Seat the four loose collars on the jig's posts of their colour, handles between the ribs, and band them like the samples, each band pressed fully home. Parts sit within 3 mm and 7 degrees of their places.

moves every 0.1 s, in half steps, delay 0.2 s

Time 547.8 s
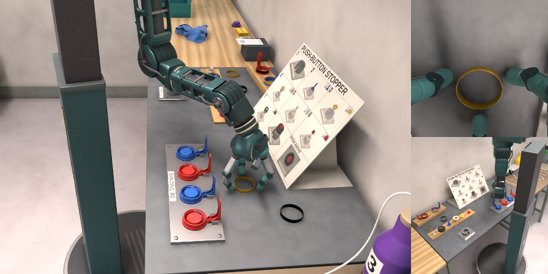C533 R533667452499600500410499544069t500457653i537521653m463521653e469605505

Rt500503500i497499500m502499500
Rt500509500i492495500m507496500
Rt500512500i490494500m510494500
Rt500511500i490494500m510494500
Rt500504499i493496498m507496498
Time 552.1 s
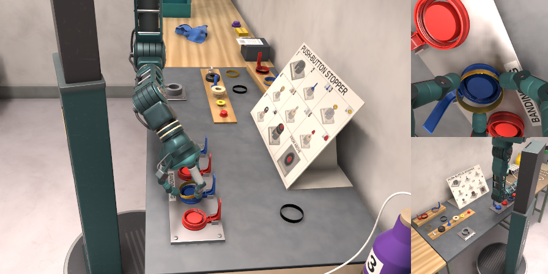C533 R496661436524597504439512578052t500466652i530517652m470517652e463605513

R507506502495500530500
R504508502497500528500
R503506500497500520500
R500506500498500510500
R499504499
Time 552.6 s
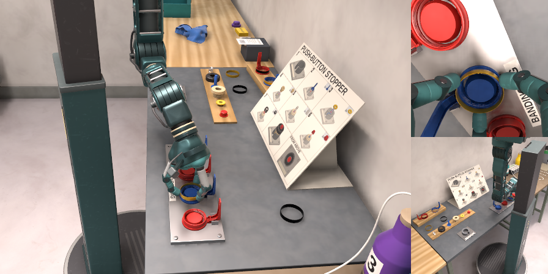C533 R497663436505600501437502578052t500466652i530517652m470517652e463605512

hold
hold
R500508500t500524491i470482484m531482484
R500516500t500535482i458475470m543475470
R500520500t500536481i456474468m544474468
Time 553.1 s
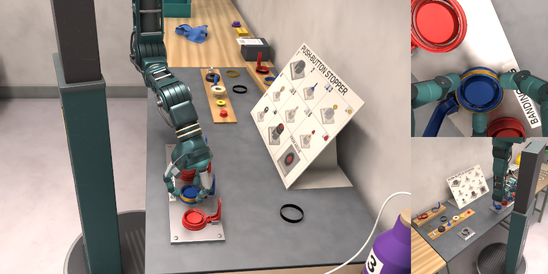C533 R497664436500600500437500578052t500466652i530517652m470517652e463605511

R500526500t500536481
R500530500t500536481
R499532501501500501500
hold
R499528501
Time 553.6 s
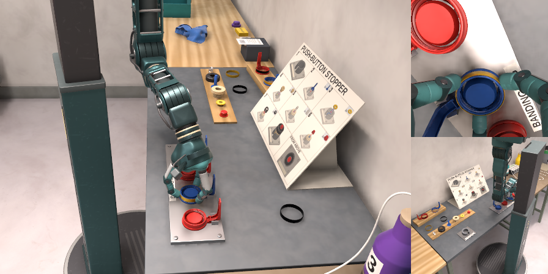C533 R497665436501600499437501578051t500468651i529517651m470518651e463605511

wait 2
R499512501t500519493i475486489m526485489
R499500501t500499500i499500501m501500501
R499500501i501500500m500500501
R499500501t500499500m499500500
Rt500499500i501500500m500500499
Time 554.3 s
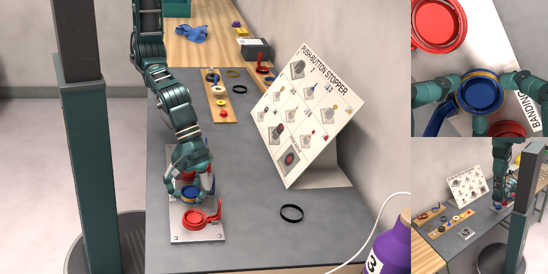C533 R497665436500600500437501577053t500467651i530517651m469518651e463606511

Rt500499500m500500499
hold
R501498499t500498500i502501500m498501500
R501482499t500492500i506504500m493504500
R503460500t500491501i507504500m493504501
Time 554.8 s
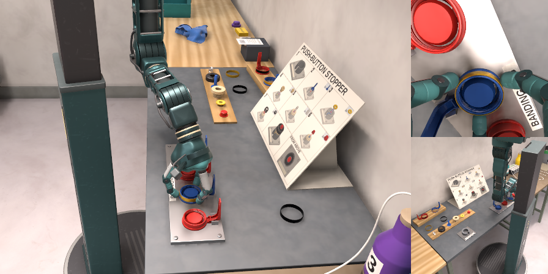C533 R497665436500600500437500578057t500464651i532518652m467519651e463606512

R511440500500498500500m496502501
R524430499500494500500i503502501
R550432497500488500500
R575444494503484500500
R603466489503478500500
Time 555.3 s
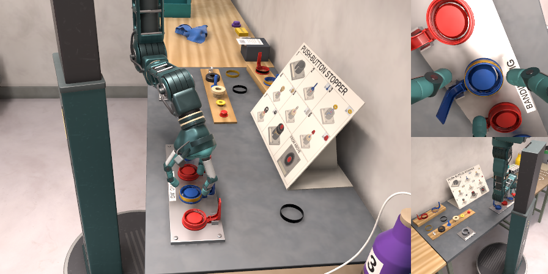C533 R499654436500600499436501577073t500455652i539522652m461523652e464605510

R622488483500474500500
R633500477500472500500
R636504475500474500500
R635504473499476499500
R629506473500476497500
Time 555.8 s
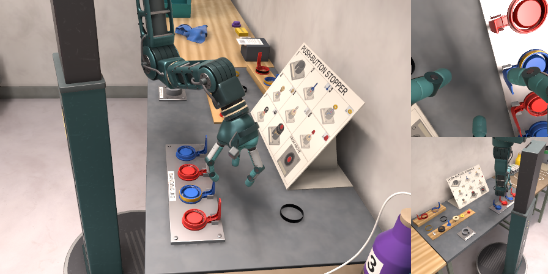C533 R526646432499600500422499562074t500455652i539523653m461523652e474603495

R611504477500480497500
R588506482499484499500
R558516488499490499500
R534528492499494499500
R513536496
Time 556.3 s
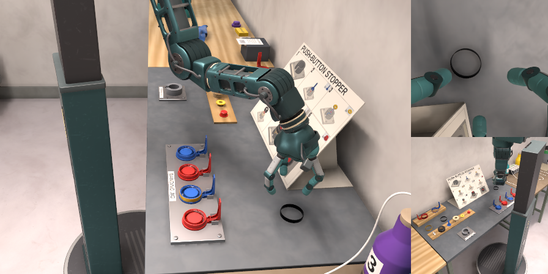C533 R556648426499600500411499546074t500455652i539523653m461523652e494594481

R504534499
R500522500
R500508500
hold
hold
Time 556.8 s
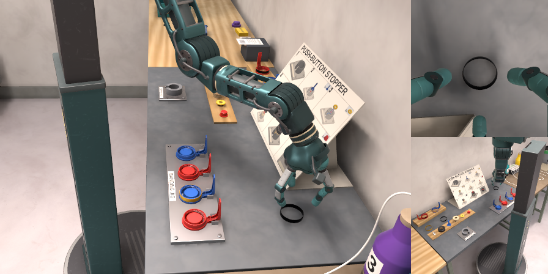C533 R561655425499600500410500544074t500455652i539523653m461523652e497592479

R499512501
R497524500
R497538500
R499544501
R499546501
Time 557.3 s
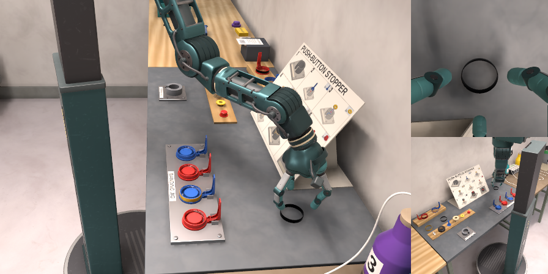C533 R561658426500600500410500544074t500455652i539523653m461523652e497592479

R500538500t500502501i497499500m502499501
R500526500t500503500i495497499m504498500
R500516500t500511498i486492496m513492497
R500508500t500503499i497498499m503498499
Rt500498501i503502501m497501501
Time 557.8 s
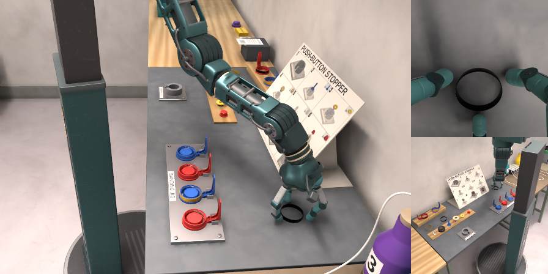C533 R560668426500600499410500544068t500457652i536521652m463521652e499590477

Ri507504502
Rt500501501i499499501m500500501
Rt500509500i492495500m507496501
Rt500512500i490494500m510494500
Rt500503499i498499499m503498499
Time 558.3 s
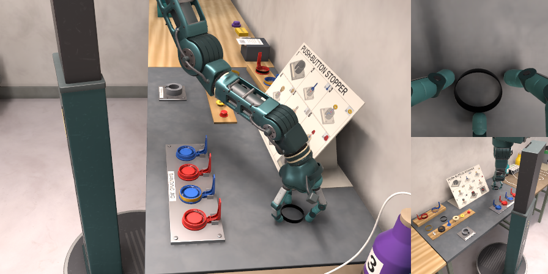C533 R560668425500600500410500544063t500459653i535520652m466520652e499590477

Rt500509497i489494496m512493496
Rt500517493i478487490m522487490
Rt500522492i473485488m527485488
Rt500521492
hold
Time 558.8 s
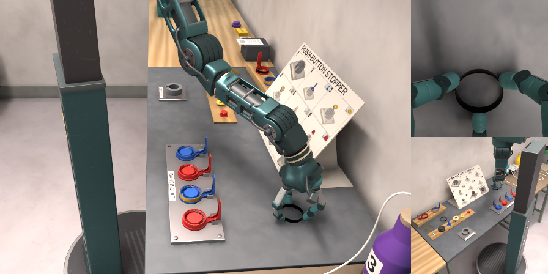C533 R560668426500600500410500544053t500465652i530517652m470517652e499590477

hold
R500478500
R500454500
R500428500
R499420501
R490422498
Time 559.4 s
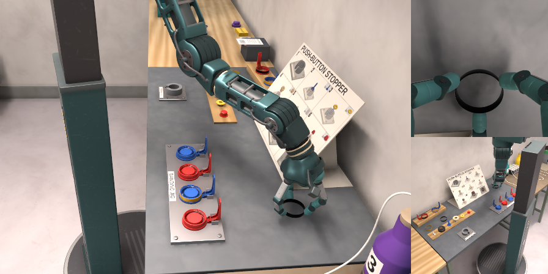C533 R560662426500600499410500544052t500465652i530517652m470517652e498591478

R475438494501504501500
R452460485503508500500
R428478480503510500500
R400486474500514500500
R382486469500520500500
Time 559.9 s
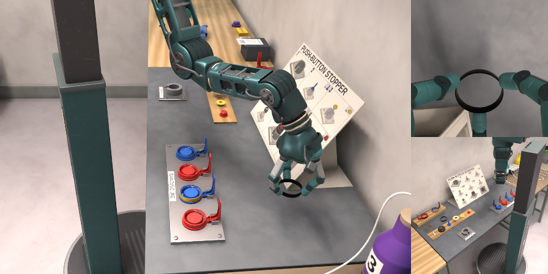C533 R553647424500600500412500547052t500465652i530517652m470517652e494594480

R369488470500522497500
R365490472503524494500
R365498475503526489500
R370506478506528483500
R389524485508526479500
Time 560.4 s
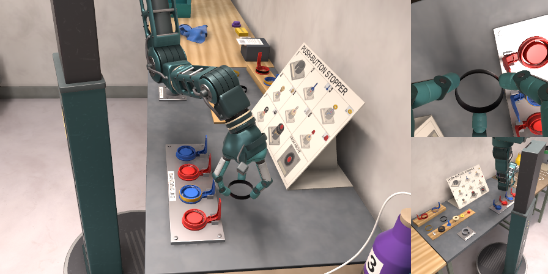C533 R522643416504600501422503563052t500465652i530517652m470517652e478600484

R413538490508522476500
R444548496505516482500
R466546496503512489500
R486538500
R496528498
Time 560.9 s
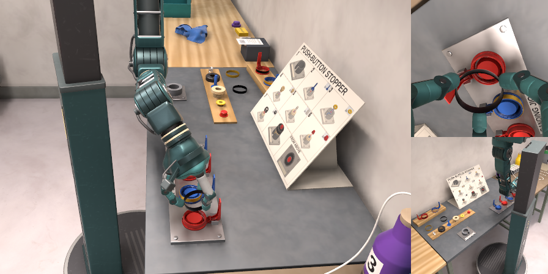C533 R499651414523597504437512577052t500465652i530517652m470517652e466603490

R500516500
hold
hold
hold
R501508501
R501518501
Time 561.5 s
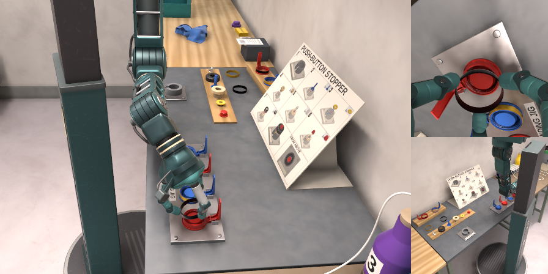C533 R498656413524597504438512578052t500465652i530517652m470517652e466603491

R501522501
R500518500
R503512500499500499500
R506508500
R507506502
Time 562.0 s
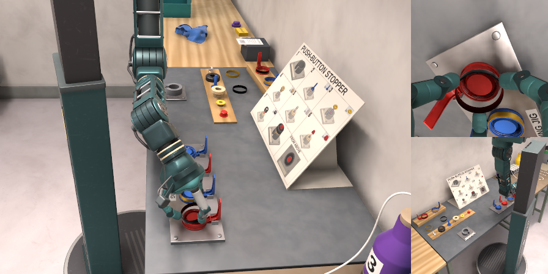C533 R498660414523597504438512578052t500465652i530517652m470517652e466603491

R507506502500500503500
R507506502498500513500
R510506502497500525500
R510508502495500530500
R507508502495500530500
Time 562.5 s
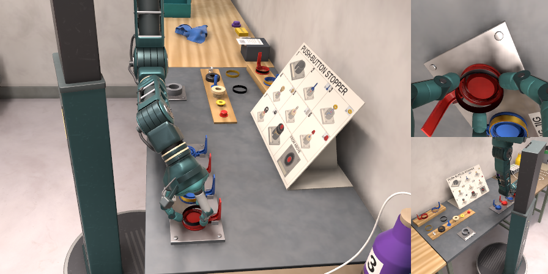C533 R499662414520598503438511578052t500466652i530517652m470517652e466603491

R504506502497500520500
R500506500498500510500
hold
hold
hold
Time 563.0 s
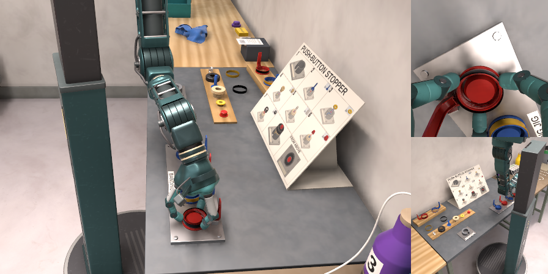C533 R500664414500600500437500578052t500465652i530517652m470517652e469603491

R500508500t500530487i463479478m538479478
R500516500t500536481i456476469m544476469
R500520500t500537481i456475469m545475469
R499524501m545475469
R499528501
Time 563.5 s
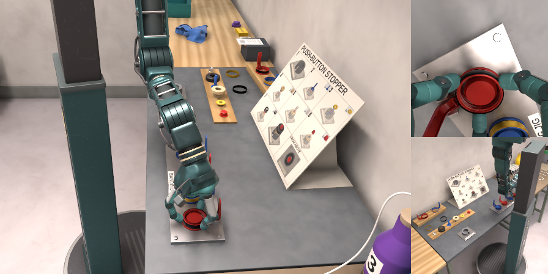C533 R500665414500600499437501578051t500466651i529517651m470517651e469603491

R500532503
hold
hold
hold
R500512503t500519493i475486489m526485489
R500500503t500499500i499500500m501500500
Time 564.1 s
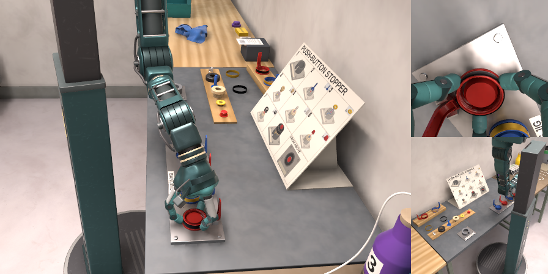C533 R500665414501600498437502577051t500467651i529517651m470517651e470603490

R500498500i501500500m499500500
Rt500499500m499500500
Rt500499500i501500500m499500500
R500496503i499500500m501500500
R499482501t500494500i505503500m495503500
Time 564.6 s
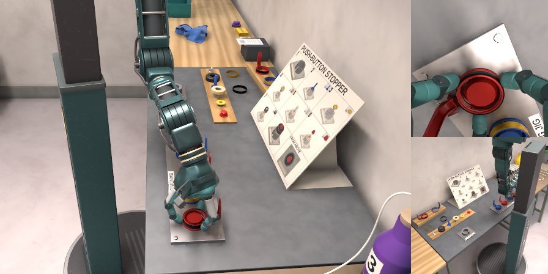C533 R500665414500600500437500578056t500465651i531518651m468519652e469603491

R501462501t500490501i508505501m493504501
R503438509500496500500m493504501
R505424523500490500500t500496501
R510420545499482501500i501501500m499501500
R516426568499472501500
